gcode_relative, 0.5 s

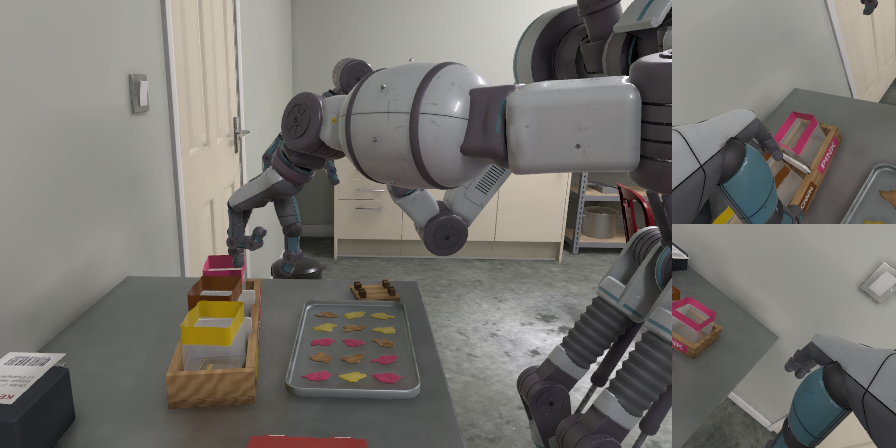R 667 -190 209, 0 0 -100, 100 0 0, 119, tips 21 -14 152, 30 130 154, 6 130 155. L 747 180 139, 1 0 -100, -85 53 -1, 46, tips 22 -14 150, 22 -106 154, 8 -55 93. Base. Camera 713 1006 418, -10 -96 -26, -99 10 0

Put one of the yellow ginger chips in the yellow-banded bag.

T2 G91 G1 X-65.0 Y-8.4 Z-44.5 A-0.2 B-0.4 C-20.3 S22.4
T2 M100 (thumb) 1.9 -11.9 -11.8
T2 M100 (index) 3.0 14.2 -16.9
